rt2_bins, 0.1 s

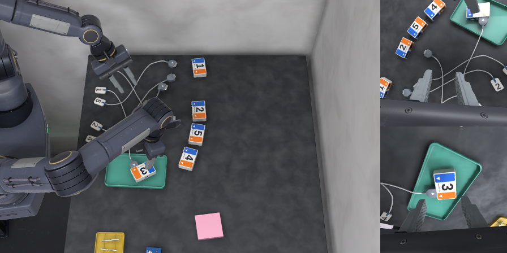R 490 -147 95, -24 -7 -97, 32 -95 -1, 56. L 467 58 192, 36 -30 -88, -92 -29 -27, 37. Camera 529 -966 1662, 6 50 -86, 99 -14 -1

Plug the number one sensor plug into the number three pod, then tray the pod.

0 123 127 135 128 128 128 124 128 128 128 128 128 128 170
